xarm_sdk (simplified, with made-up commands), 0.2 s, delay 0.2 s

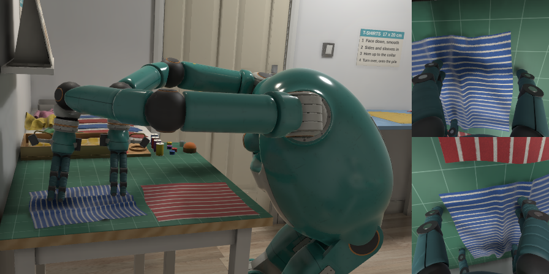R 537 130 23, 2 14 -99, -23 96 13, 126, tips 0 -78 144, 12 74 147, -12 74 147. L 674 179 24, 11 15 -98, 22 -97 -13, 126, tips 0 76 145, 12 -74 147, -12 -74 147. Base. Camera 393 1240 412, -8 -97 -22, -100 7 6
right.set_servo_cartesian([536.7, 130.4, 22.8, 172.4, 3.0, -167.1])
right.set_gripper_position(850)
right.move_thumb(0.0, -78.3, 144.3)
right.move_index(11.5, 73.8, 146.8)
right.move_middle(-11.5, 73.7, 146.5)
left.set_servo_cartesian([674.4, 179.5, 23.7, -172.6, -7.8, 11.7])
left.set_gripper_position(850)
left.move_thumb(0.0, 76.3, 145.1)
left.move_index(11.5, -74.4, 146.8)
left.move_middle(-11.5, -73.7, 146.7)
base.move(0.0, 0.0, 0.0)

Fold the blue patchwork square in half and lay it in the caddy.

right.set_servo_cartesian([536.8, 132.0, 26.3, 172.7, 3.0, -167.1])
right.set_gripper_position(697)
right.move_thumb(0.0, -60.7, 145.3)
right.move_index(11.5, 58.4, 146.3)
right.move_middle(-11.5, 57.3, 146.0)
left.set_servo_cartesian([674.4, 181.4, 28.3, -173.1, -8.5, 11.7])
left.set_gripper_position(691)
left.move_thumb(0.0, 59.7, 145.0)
left.move_index(11.5, -58.3, 146.4)
left.move_middle(-11.5, -57.3, 146.1)
base.move(0.0, -0.1, 0.0)
